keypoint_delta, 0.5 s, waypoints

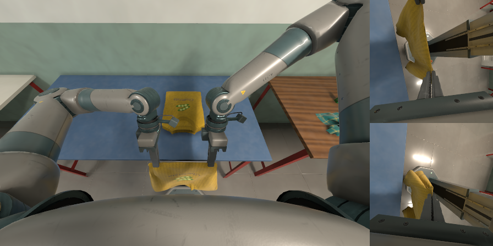R 104 499 143, 1 90 -43, 0 -43 -90, 2. L -114 498 141, 1 90 -44, 1 -44 -90, 4. Base. Head 0 56. Camera 719, 0 83 56, 100 0 0

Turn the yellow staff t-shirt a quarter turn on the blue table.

R500569505499496491499499499 L498569506500499499500496491 B500500500 E501500
